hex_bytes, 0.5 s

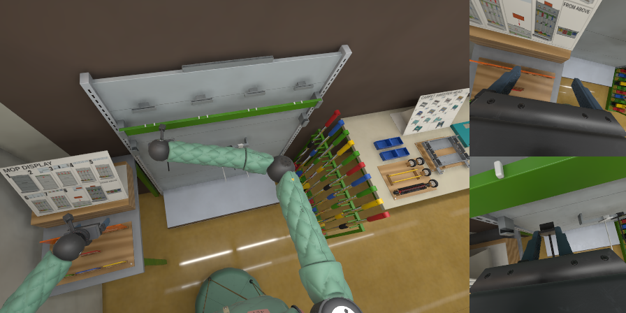R -245 1020 520, -13 82 56, 97 0 23, 29. L -500 1065 148, -12 86 49, 97 0 24, 102. Base. Camera 1355, 8 91 41, 100 -9 0

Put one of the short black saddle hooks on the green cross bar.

B67633404800800800FFF80080080080080080011A800800800
